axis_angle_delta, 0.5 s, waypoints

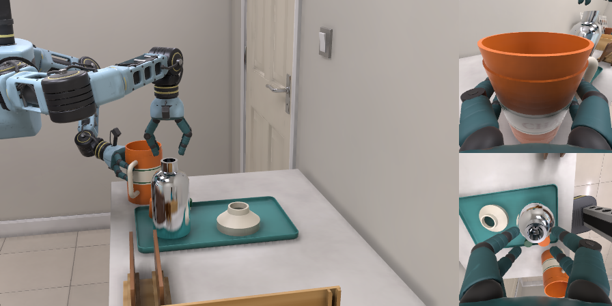R 414 -316 241, 0 0 -100, -96 29 0, 47, tips 19 -32 131, 19 32 131, -19 32 131, -19 -32 131. L 402 -37 97, 63 -75 -21, -77 -64 0, 105, tips 19 60 131, 19 -61 131, -19 -60 131, -19 60 132. Base. Camera 72 -1599 663, 35 88 -31, 93 -37 0

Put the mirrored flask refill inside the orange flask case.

right position: 0.0 -0.1 -4.0; rotation: -0.43 -0.87 0.23 0.1; gripper: 3.2; thumb: 0.0 0.8 0.0; index: 0.0 -0.8 0.0; middle: 0.0 -0.8 0.0; ring: 0.0 0.8 0.0
left position: 0.0 0.0 0.0; rotation: -0.91 -0.41 0.11 0.1; gripper: 9.0; thumb: 0.0 -3.0 0.3; index: 0.0 4.9 0.0; middle: 0.0 5.0 -0.1; ring: 0.0 -4.7 0.0
base: 0.0 0.0 0.0
